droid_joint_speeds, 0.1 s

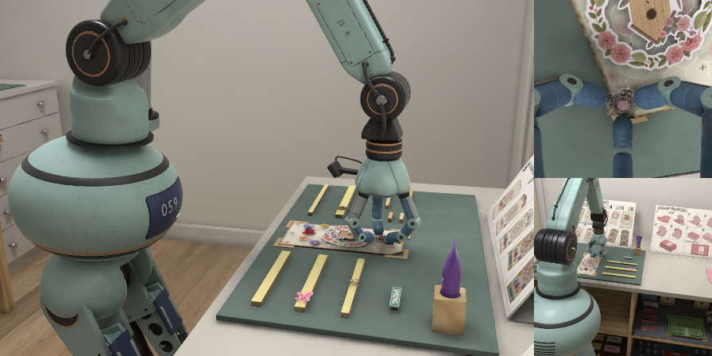R joints 3 44 100 0 30 -47, 501 -30 35, 0 0 -100, 73 69 0, 26, tips 0 -23 132, 17 9 132, -17 10 132. Torso joints 303. Base. Camera 588 -985 446, -28 91 -30, 96 28 -2

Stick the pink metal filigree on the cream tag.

[-0.02, 0.03, -0.01, -0.01, -0.02, 0.03, 0.85, 0.000, 0.000, 0.000, 0.000, 0.000, 0.000, 0.000, 0.000, 0.000, 0.000, 0.000, 0.000, 0.00]
